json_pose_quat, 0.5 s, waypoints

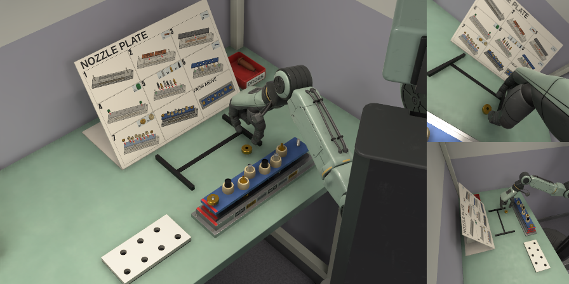R 461 401 69, 0 0 -100, 52 85 0, 24, tips 19 26 148, 20 87 150, 8 52 89, -13 48 79. Base. Camera -728 100 1235, 68 22 -70, 30 -96 -2
{"arm": {"position": [0.461, 0.401, 0.069], "rotation": [0.002, -0.272, -0.962, -0.001], "gripper": 0.024, "thumb": [0.019, 0.026, 0.148], "index": [0.020, 0.087, 0.150], "middle": [0.008, 0.052, 0.089], "ring": [-0.013, 0.048, 0.079]}, "base": [0.000, 0.000, 0.000]}

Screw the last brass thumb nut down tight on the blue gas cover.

{"arm": {"position": [0.459, 0.401, 0.049], "rotation": [0.002, -0.273, -0.962, -0.001], "gripper": 0.021, "thumb": [0.019, 0.026, 0.149], "index": [0.020, 0.084, 0.149]}}
